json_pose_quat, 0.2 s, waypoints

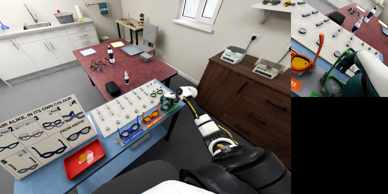R 491 -380 57, 0 20 -98, 93 35 7, 54, tips 15 12 124, 24 81 126, 7 81 125, -10 40 66, -21 39 60. Base. Head -23 47. Camera 62 -37 714, 63 -26 -73, -39 -92 0
{"arm": {"position": [0.491, -0.380, 0.057], "rotation": [0.055, -0.563, -0.821, -0.082], "gripper": 0.054, "thumb": [0.015, 0.012, 0.124], "index": [0.024, 0.081, 0.126], "middle": [0.007, 0.081, 0.125], "ring": [-0.010, 0.040, 0.066], "little": [-0.021, 0.039, 0.060]}, "base": [0.000, 0.000, 0.000], "head": [-0.400, 0.822]}

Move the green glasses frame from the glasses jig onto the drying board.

{"arm": {"position": [0.489, -0.380, 0.051], "rotation": [0.058, -0.559, -0.823, -0.082], "gripper": 0.053, "index": [0.024, 0.081, 0.125]}}
